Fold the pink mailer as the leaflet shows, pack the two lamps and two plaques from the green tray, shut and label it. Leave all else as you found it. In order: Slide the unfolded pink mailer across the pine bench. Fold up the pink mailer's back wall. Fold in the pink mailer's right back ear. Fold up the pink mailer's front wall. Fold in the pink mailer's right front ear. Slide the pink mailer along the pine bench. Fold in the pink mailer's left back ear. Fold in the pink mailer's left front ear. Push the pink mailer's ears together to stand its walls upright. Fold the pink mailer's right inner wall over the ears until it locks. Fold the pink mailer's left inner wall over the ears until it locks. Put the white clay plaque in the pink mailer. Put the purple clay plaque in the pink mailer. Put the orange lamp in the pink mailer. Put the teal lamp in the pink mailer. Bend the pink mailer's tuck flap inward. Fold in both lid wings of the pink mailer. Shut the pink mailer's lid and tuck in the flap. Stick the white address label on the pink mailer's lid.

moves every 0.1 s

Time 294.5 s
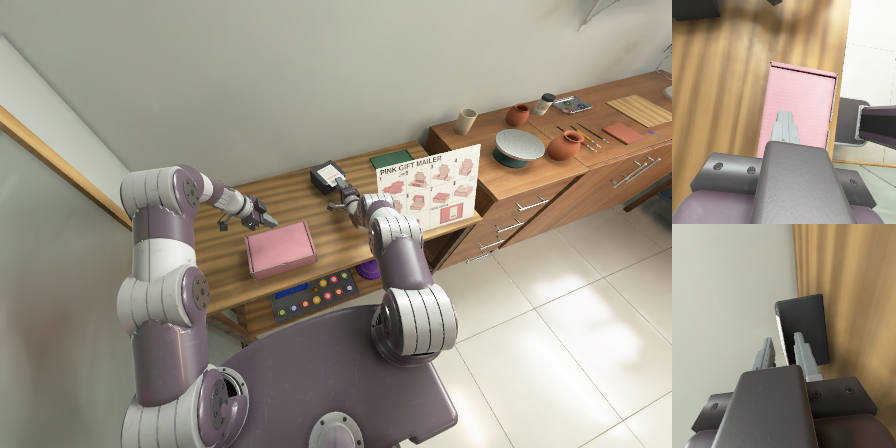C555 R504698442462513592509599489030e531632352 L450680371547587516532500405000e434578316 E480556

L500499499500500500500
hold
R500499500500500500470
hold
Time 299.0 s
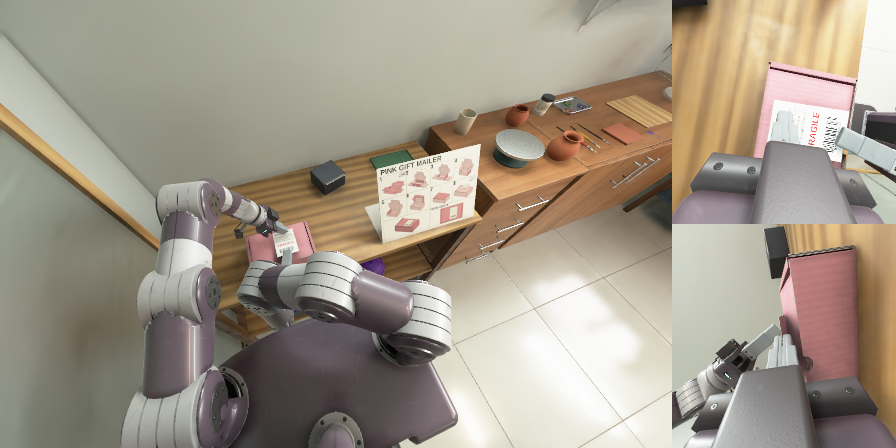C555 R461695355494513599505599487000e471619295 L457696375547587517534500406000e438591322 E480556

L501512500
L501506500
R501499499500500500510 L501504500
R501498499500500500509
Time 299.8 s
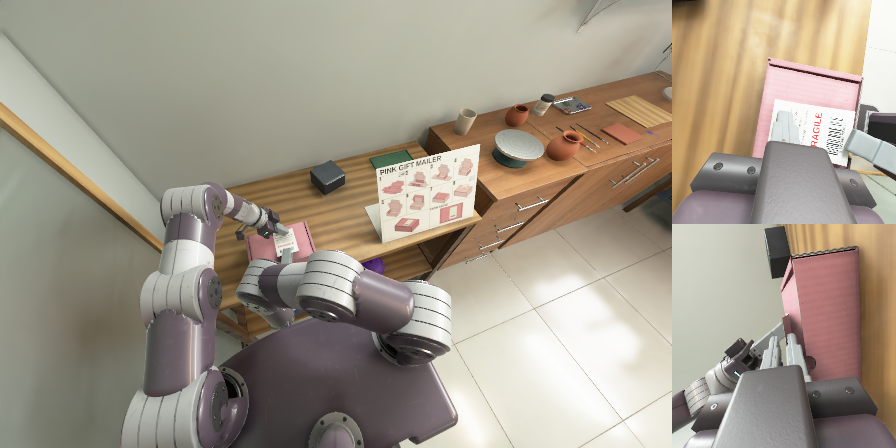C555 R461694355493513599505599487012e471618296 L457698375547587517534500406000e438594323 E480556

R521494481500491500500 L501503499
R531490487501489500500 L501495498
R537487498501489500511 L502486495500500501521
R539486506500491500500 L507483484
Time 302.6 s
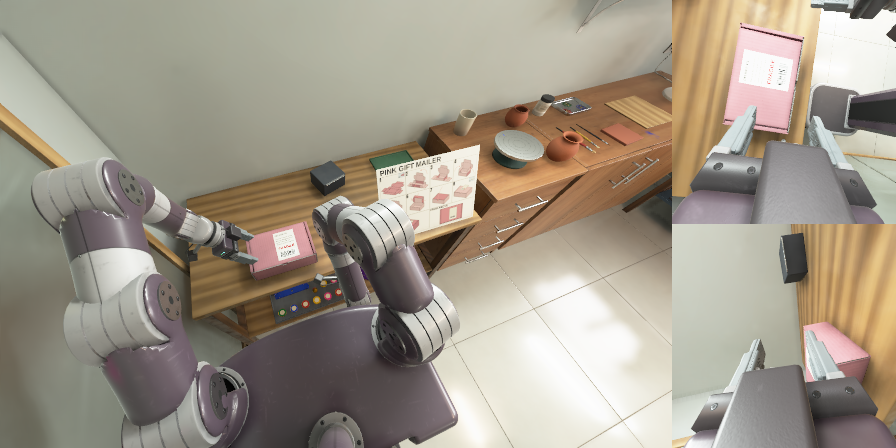C555 R498683363463513592508599489060e505612331 L439674344547587517534500406075e425563304 E480556

hold
hold
hold
hold
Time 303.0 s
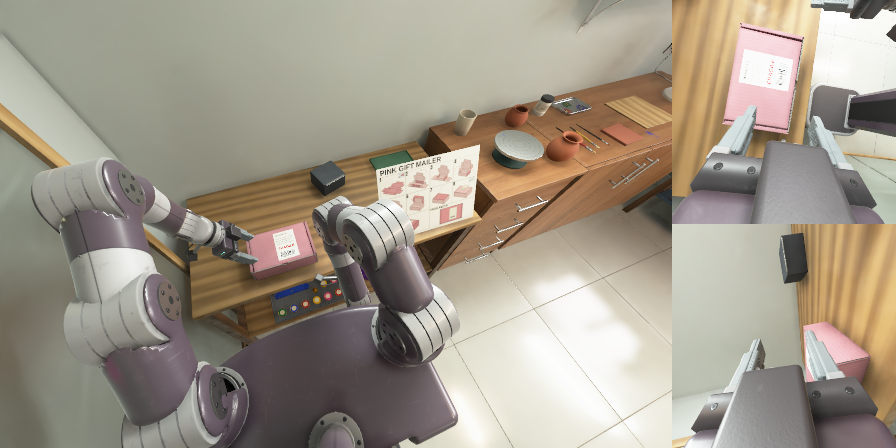C555 R498683363463513592508599489060e505612331 L439674345547587517534500406075e425563304 E480556

done
